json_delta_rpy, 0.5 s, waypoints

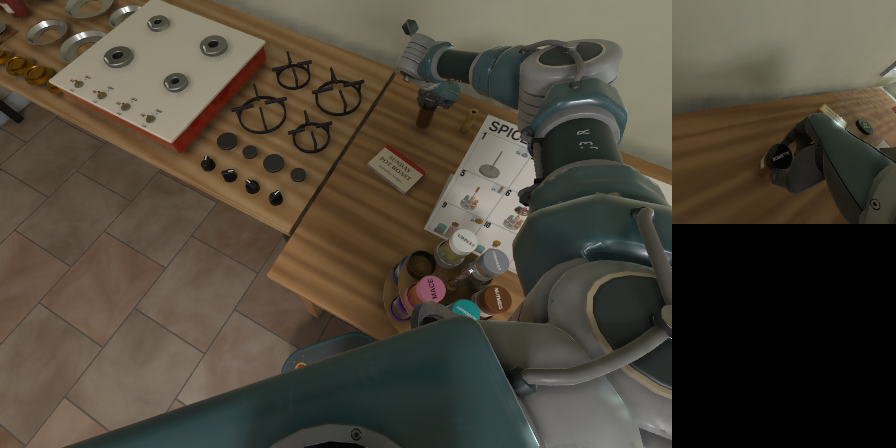R 646 -455 103, 21 -1 -98, -7 -100 0, 22, tips 15 20 124, 15 71 125, 7 44 66, -10 40 59, -21 39 53. Base. Head -17 66. Camera 112 -23 730, 39 -12 -91, -30 -95 0

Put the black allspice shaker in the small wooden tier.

{"arm": {"position": {"x": -27.6, "y": 63.4, "z": 60.4}, "rotation": {"roll": -0.1, "pitch": -0.3, "yaw": 16.4}, "grip": 0.07, "thumb": {"thumb_x": 2.0, "thumb_y": 21.8, "thumb_z": -5.1}, "index": {"index_x": 2.9, "index_y": -21.7, "index_z": -5.9}, "middle": {"middle_x": 0.0, "middle_y": 1.0, "middle_z": -3.5}, "ring": {"ring_x": -1.0, "ring_y": 1.7, "ring_z": -1.8}, "little": {"little_x": 0.0, "little_y": 1.0, "little_z": -1.2}}, "head": {"pan": 0.2, "tilt": 0.0}}
